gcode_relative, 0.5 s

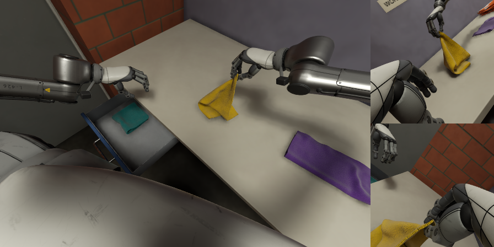R 627 19 1022, 12 30 -94, 34 88 33, 0, tips 18 45 133, 25 60 135, 7 59 135, -11 54 131. L 458 370 963, 24 -24 -94, -67 66 -34, 49, tips 13 -18 134, 25 -83 135, 7 -83 135, -12 -83 131. Base. Head 22 58. Camera 118 28 1431, 49 20 -85, 37 -93 0

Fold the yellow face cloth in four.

T1 G91 G1 X-6.8 Y1.3 Z61.2 A0.1 B0.2 C-13.2 S0.0
T2 G91 G1 X-0.1 Y-0.1 Z0.0 A0.0 B0.0 C0.0 S49.0
